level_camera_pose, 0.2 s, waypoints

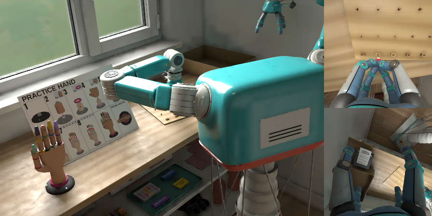R 468 469 1643, 0 100 0, -94 0 -35, 126, tips 0 -73 123, 72 0 123, 0 72 123, -72 0 123. L 15 725 1435, 0 100 0, 26 0 96, 0, tips 0 6 121, 6 0 122, 0 -6 122, -7 0 122. Base. Camera 797, -3 46 89, 100 7 0
R617617661500600500406500465126t500500500i500500500m500500500r500500500 L504681609500600500526500596000t500500500i500500500m500500500r500500500 B500500500

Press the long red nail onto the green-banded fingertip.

L503680608t500479484i469500472m500533470r531500472
